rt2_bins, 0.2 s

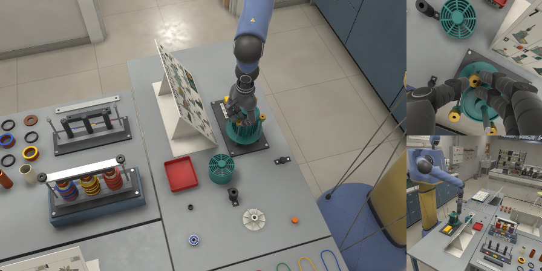R 675 -298 200, 0 -1 -100, 42 -91 1, 11, tips 0 -19 176, 15 17 179, -15 12 178. Base. Camera 1033 484 1357, -15 -54 -83, -96 27 0

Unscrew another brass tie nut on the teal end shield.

0 129 128 129 129 129 53 234 128 129 128 128 128 128 128 128 128 128 128 128
